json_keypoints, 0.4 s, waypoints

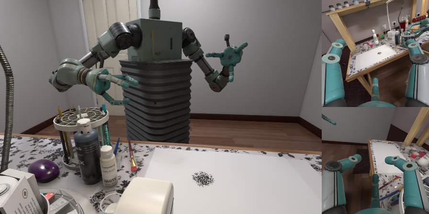R 364 -357 177, 80 55 -23, 46 -82 -35, 60, tips 0 -45 147, 30 17 147, -30 17 147. L 460 51 257, 45 -89 -7, -85 -46 25, 142, tips 0 82 147, 71 -41 147, -71 -41 147. Camera 878 -599 302, -76 56 -32, 60 80 -2
{"right": {"points": [268.1, -422.6, 205.2, 346.2, -324.0, 191.2, 382.7, -389.4, 163.1], "thumb": [0.0, -45.4, 146.8], "index": [29.6, 17.3, 146.9], "middle": [-29.6, 17.3, 146.9]}, "left": {"points": [405.6, 157.4, 265.7, 390.8, 13.9, 277.5, 529.1, 87.8, 236.5], "thumb": [0.0, 82.0, 146.6], "index": [71.1, -41.0, 146.5], "middle": [-71.1, -41.1, 146.5]}}

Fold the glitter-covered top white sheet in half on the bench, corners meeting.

{"right": {"points": [354.5, -384.6, 234.3, 420.1, -288.2, 194.0, 452.4, -332.7, 180.3], "thumb": [0.0, -30.5, 144.8], "index": [15.5, 9.0, 142.9], "middle": [-15.5, 9.0, 142.9]}, "left": {"points": [405.4, 157.4, 265.9, 390.6, 13.8, 277.9, 529.0, 87.7, 237.0]}}
